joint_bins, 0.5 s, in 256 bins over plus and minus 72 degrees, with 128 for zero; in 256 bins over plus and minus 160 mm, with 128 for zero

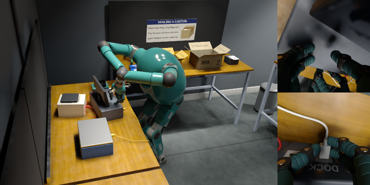R joints 138 30 -97 100 101 -71 10, 436 73 50, 13 -2 -99, 7 100 -1, 9, tips 0 -13 144, 12 12 146, -12 14 147. L joints 124 76 -85 106 -67 69 -19, 521 142 121, 6 -33 -94, 28 -90 34, 26, tips 0 21 146, 12 -23 149, -12 -23 148. Torso joints 363. Base. Camera 1341 1478 1050, -54 -69 -48, -80 60 4

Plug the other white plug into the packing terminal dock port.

128 128 128 129 128 128 129 0 128 128 128 128 128 128 128 128 128 128 128 128 128 128 129 128 47 128 128 128 128 134 125 128 133 126 128 128 128 128
